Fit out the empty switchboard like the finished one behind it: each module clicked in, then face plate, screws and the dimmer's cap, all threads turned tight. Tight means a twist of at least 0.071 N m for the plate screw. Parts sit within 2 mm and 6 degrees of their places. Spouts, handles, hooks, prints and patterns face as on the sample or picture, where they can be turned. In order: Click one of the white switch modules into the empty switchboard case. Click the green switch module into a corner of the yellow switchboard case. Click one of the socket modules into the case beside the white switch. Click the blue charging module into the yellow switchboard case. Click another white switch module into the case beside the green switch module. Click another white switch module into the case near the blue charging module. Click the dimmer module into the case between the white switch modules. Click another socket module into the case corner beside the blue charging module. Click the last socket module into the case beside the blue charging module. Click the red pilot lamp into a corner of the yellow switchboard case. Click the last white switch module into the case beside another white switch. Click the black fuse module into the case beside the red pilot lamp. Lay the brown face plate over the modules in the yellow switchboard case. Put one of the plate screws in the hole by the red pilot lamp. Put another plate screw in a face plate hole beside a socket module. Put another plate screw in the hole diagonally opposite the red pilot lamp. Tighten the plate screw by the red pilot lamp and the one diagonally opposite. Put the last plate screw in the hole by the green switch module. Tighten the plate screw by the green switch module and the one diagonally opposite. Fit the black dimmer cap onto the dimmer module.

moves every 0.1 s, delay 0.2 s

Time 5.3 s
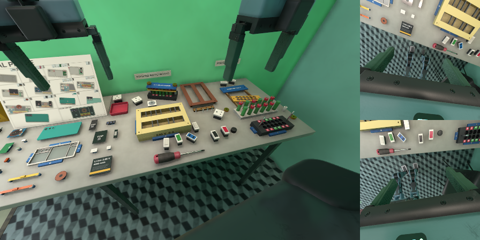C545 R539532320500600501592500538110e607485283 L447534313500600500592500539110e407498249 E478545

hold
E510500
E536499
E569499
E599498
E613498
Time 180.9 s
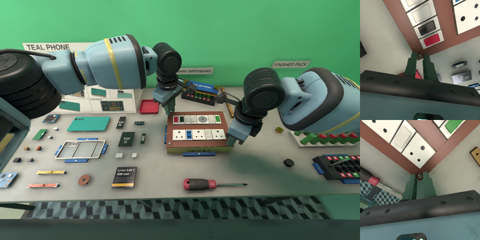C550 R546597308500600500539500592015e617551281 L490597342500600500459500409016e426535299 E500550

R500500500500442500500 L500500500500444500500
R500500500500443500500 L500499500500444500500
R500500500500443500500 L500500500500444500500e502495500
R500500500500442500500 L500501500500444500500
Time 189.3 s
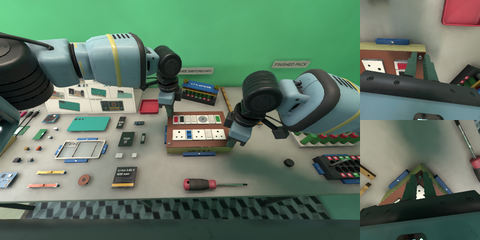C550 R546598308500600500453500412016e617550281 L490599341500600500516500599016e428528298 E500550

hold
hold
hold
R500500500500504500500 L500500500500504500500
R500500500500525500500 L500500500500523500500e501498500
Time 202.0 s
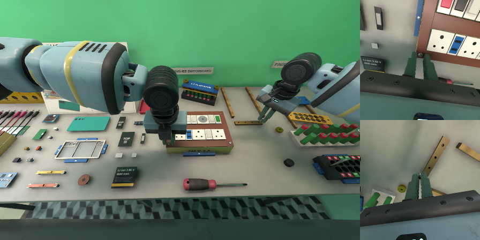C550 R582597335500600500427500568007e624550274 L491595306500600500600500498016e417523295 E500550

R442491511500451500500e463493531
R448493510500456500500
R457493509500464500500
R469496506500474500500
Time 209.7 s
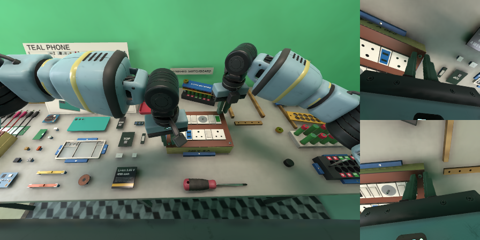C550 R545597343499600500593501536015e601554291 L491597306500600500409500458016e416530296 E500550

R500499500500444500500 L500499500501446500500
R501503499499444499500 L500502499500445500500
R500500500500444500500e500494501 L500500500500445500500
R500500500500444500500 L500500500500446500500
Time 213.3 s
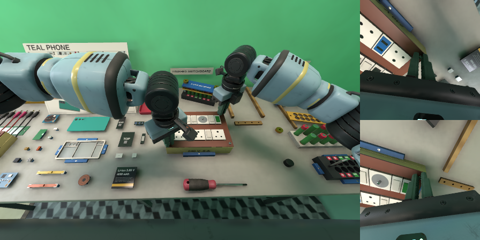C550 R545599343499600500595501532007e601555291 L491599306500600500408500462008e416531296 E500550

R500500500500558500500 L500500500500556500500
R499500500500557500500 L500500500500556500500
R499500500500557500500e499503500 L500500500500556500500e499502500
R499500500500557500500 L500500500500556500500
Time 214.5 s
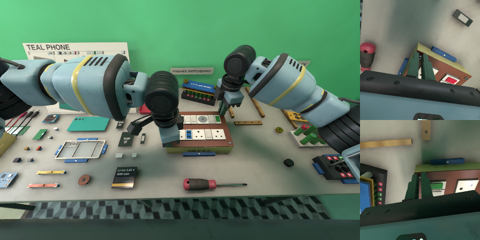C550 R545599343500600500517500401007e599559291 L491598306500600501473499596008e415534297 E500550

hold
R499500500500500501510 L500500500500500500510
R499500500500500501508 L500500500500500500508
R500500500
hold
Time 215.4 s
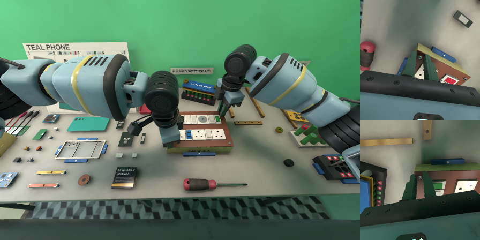C550 R545598343500600501526501404015e599558291 L491598306500600500464500593016e415533296 E500550

R501499500500448499500 L500500500500448500500
R500500500500444500500 L500500500500446500500
R500500500500444500500 L500499501500446500500e502496500
R500500500499444500500e501494500 L500500500500445500500
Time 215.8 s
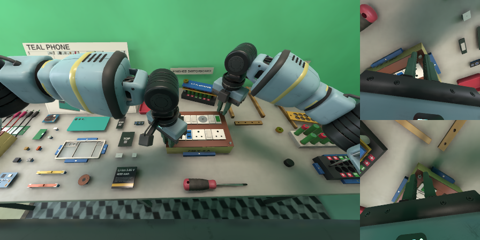C550 R545597343500600501584501445015e600556291 L491597306500600500412500547016e416532296 E500550

R500500500499444500500 L500500500500445500500
R500499501500444500500 L500500500500446500500
R500503499500444500500 L499502499500446500500
R500499500500444500500e501494501 L500500500500446500500e501495500
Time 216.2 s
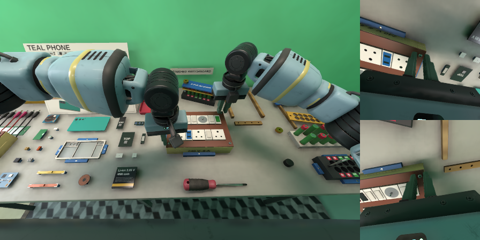C550 R545598343499600500597501526015e600555291 L491598306500600500405500468016e416530296 E500550

R500499500500444500500 L500499500500445500500
R500500500500444500500 L500500500500445501500
R500500500500444499500 L500500500500445500500e502495500
R500500500500444499500 L500500500500446500500
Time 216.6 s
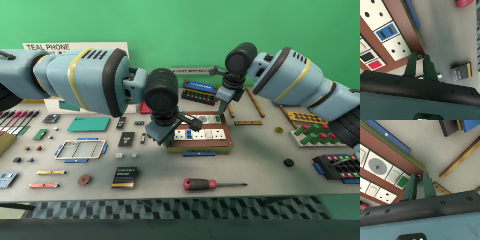C550 R545597343499600500545501589015e601553291 L491597306500600500459500409016e416529296 E500550

R500500500500444500500 L500500500500446500500e501493499
R500501499499444500500e501496500 L500501500500445500500
R501500500500444500500 L500499500500445500500
R501499501500444500500 L500499500500446500500
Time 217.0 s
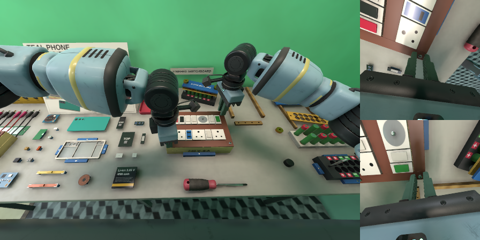C550 R545597343500600499464501593015e601551291 L491597306500600500538500408016e417526296 E500550

R500501500500444500500 L500501500500446500500e501494499
R500500500500444500500e500495501 L500500500500445500500
R500501500500451500500 L500501500500452500500
R500503500500464500500 L500503500500465500500
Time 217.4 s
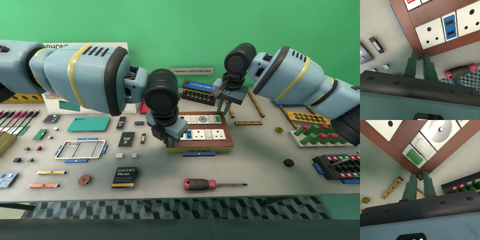C550 R545597343500600500407500536015e601550291 L491597306500600500593500464016e417523295 E500550

R500505500500479500500 L500504500500478500500
R500502500500491500500 L500502500
hold
hold
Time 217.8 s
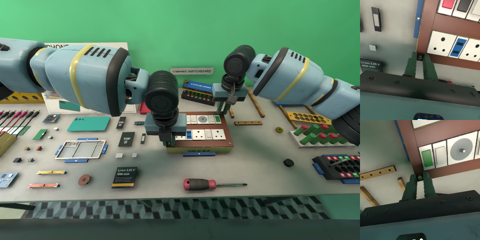C550 R545599343500600500400500500015e601550291 L491599306500600500600500500016e418523295 E500550

hold
R500500500500501500484 L500500500500500500484
hold
hold
hold
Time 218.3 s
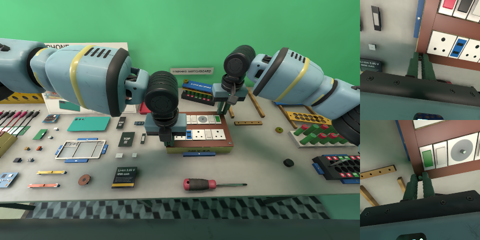C550 R545598343500600500400500501008e601550291 L491599306500600500600500500008e418523295 E500550

R500500500500513500500 L500500500500512500500
R500500500500535500500 L500500500500535500500
R500500500500551500500e500500500 L500500500500551500500e499505501
R500500500500557500500 L500500500500555500500
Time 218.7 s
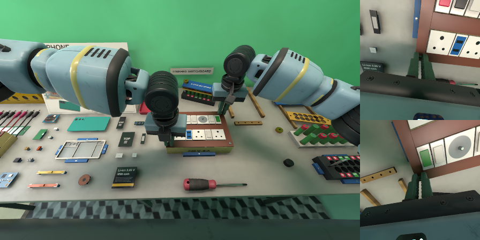C550 R545599343500600500403500525008e601551291 L491599306500600500597500476008e417525296 E500550

R500500500500558500500 L500500500500556500500e500505501
R500500500500558500500 L500500500500556500500
R500500500500557500500 L500500500500556500500e499505501
R500500500501557500500 L499500500500556500500
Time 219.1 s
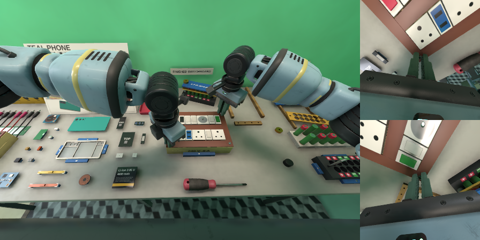C550 R545600343500600499455501589008e601552291 L491600306500600500548500412008e417528296 E500550

R500500500501557500500e501503500 L499500500500556500500e500503500
R500500500500558500500 L500500500500556500500
R500500500500558500500 L500500500500557500500
R500500500500557500500 L500500500500556500500e501502501
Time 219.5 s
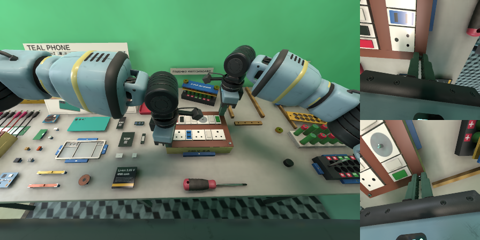C550 R545599343500600499538501592008e601553291 L491599306500600500467500406008e416529296 E500550

R500500501500558500500e500502500 L500500500500556500500
R500500501501558500500 L500500500500556500500
R500500501501557500500 L500500500500556500500
R500500500500557500500 L500500500500556500500
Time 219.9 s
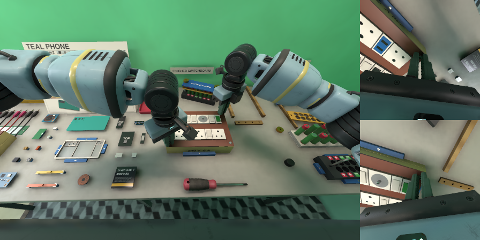C550 R545598343499600500595501532008e601554291 L491598306500600500408500461008e416530296 E500550

R500500500500557500500e499503500 L500500500500556500500e500502500
R500500500501558500500 L500500500500556500500
R500500500501558500500 L500500500500556500500
R500500501500557500500e498504500 L500500500500556500500e499502499
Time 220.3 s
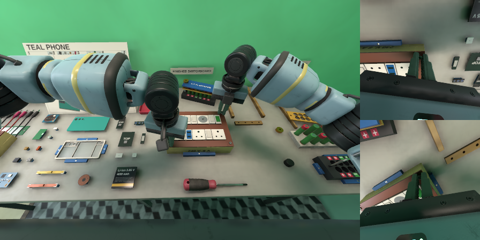C550 R545598343500600500586500449008e600557291 L491598306500600500410500543008e416532296 E500550

R500500501500550500500 L500500500500549500500
R500500501501536500500 L500500500500536500500
R500500500501524500500 L500500500500524500500
R500500500501515500500 L500500500500515500500
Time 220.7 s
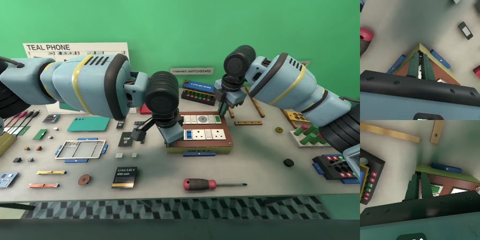C550 R545599343500600500532500405008e599559291 L491599306500600500459500591008e416533297 E500550

R500500500500508500500 L500500500500508500500
R500500501500503500500
hold
hold
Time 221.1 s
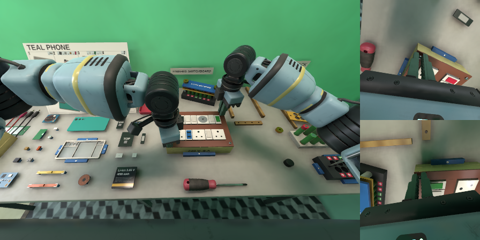C550 R545599343500600500517500401008e599559291 L491599306500600500473500596008e416534297 E500550

R500500500500500500510 L500500500500500500510
R500500500500500500508 L500500500500500500508
hold
hold
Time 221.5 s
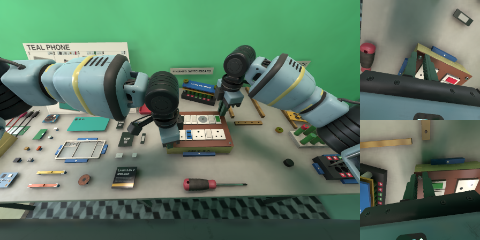C550 R545599343500600500517500401015e599559291 L491599306500600500473500596016e415534297 E500550

R500498500500495500500 L500499500500495500500
R500496500500485500500 L500496500500486500500e499493499
R500495500500472500500 L500495500500472500500e499492499
R500498500500457500500 L500498500500457500500e502496500
